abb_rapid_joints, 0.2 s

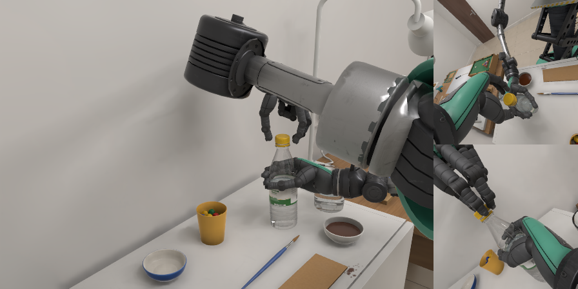R joints 63 -4 -87 55 -122 -9 -98, 521 304 117, -17 97 -17, 98 18 9, 19, tips 15 26 123, 20 63 123, 4 56 124, -12 63 119, -28 83 110. L joints -63 131 61 67 145 -85 -93, 529 276 218, 0 1 -100, 23 97 1, 42, tips 15 -17 124, 23 -74 126, 7 -74 126, -10 -42 58, -22 -41 53. Torso joints 260. Camera -345 477 548, 93 -6 -36, -7 -100 -2
T_ROB_R: MoveAbsJ [63.2,-3.8,-87.3,55.4,-122.5,-9.3,-98.2], vmax, fine, tool0;
T_ROB_R: g_MoveTo 19.1;
T_ROB_R: Set_thumb [15.3,25.5,122.8];
T_ROB_R: Set_index [20.4,63.3,123.3];
T_ROB_R: Set_middle [4.3,56.1,123.9];
T_ROB_R: Set_ring [-12.3,63.4,119.1];
T_ROB_R: Set_little [-27.8,83.3,109.6];
T_ROB_L: MoveAbsJ [-62.7,131.1,60.7,67.3,144.5,-84.5,-93.2], vmax, fine, tool0;
T_ROB_L: g_MoveTo 41.5;
T_ROB_L: Set_thumb [15.1,-17.4,124.5];
T_ROB_L: Set_index [23.3,-73.9,125.7];
T_ROB_L: Set_middle [6.7,-74.0,125.6];
T_ROB_L: Set_ring [-10.4,-42.3,57.9];
T_ROB_L: Set_little [-22.1,-40.8,52.9];
Set_torso [260.0];

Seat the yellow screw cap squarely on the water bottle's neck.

T_ROB_R: MoveAbsJ [63.6,-4.1,-88.5,54.5,-122.5,-10.3,-97.0], vmax, fine, tool0;
T_ROB_R: g_MoveTo 4.7;
T_ROB_R: Set_thumb [15.3,46.1,117.9];
T_ROB_R: Set_index [20.0,51.9,120.1];
T_ROB_R: Set_middle [4.7,48.4,120.2];
T_ROB_R: Set_ring [-12.0,58.6,117.4];
T_ROB_R: Set_little [-27.8,83.9,109.6];
T_ROB_L: MoveAbsJ [-56.1,122.1,56.4,81.3,140.3,-66.9,-69.9], vmax, fine, tool0;
T_ROB_L: g_MoveTo 46.2;
T_ROB_L: Set_thumb [15.2,-16.2,124.5];
T_ROB_L: Set_index [23.2,-77.7,125.6];
T_ROB_L: Set_middle [6.7,-77.1,125.5];
T_ROB_L: Set_ring [-10.4,-40.8,63.4];
T_ROB_L: Set_little [-22.0,-40.2,55.8];
